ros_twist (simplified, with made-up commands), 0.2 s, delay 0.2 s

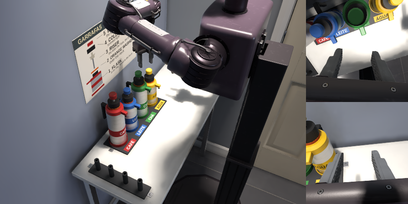R 377 -332 204, 87 -1 -49, -2 -100 -1, 50. L 428 -80 380, 1 0 -100, -43 -90 0, 50. Base. Camera -117 863 1111, 35 -65 -67, -88 -47 0

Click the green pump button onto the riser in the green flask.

right_twist: {linear: {x: 0.002, y: -0.001, z: -0.001}, angular: {x: 0.00, y: 0.00, z: 0.00}}
right_gripper: {position: 0.050}
left_twist: {linear: {x: 0.002, y: -0.001, z: -0.001}, angular: {x: 0.00, y: 0.00, z: 0.00}}
left_gripper: {position: 0.050}
cmd_vel: {linear: {x: 0.000, y: 0.000}, angular: {z: 0.00}}
